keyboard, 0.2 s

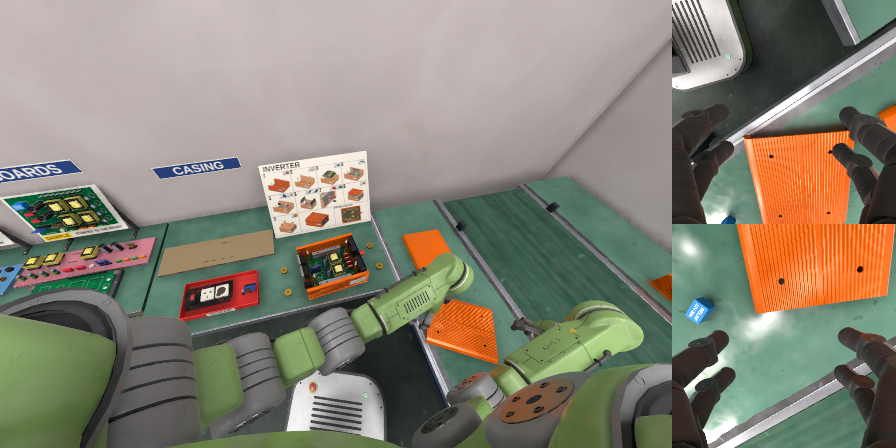R 542 739 121, -1 100 0, 39 0 92, 91, tips 19 -54 147, 18 54 147, -18 54 147, -18 -54 147. L 266 738 238, 0 100 0, 40 0 92, 92, tips 18 54 147, 18 -54 147, -18 -54 147, -18 54 147. Base. Head 7 52. Camera 1603, 0 78 62, 100 0 0

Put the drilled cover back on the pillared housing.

L> x1 B -8 -36 3.7
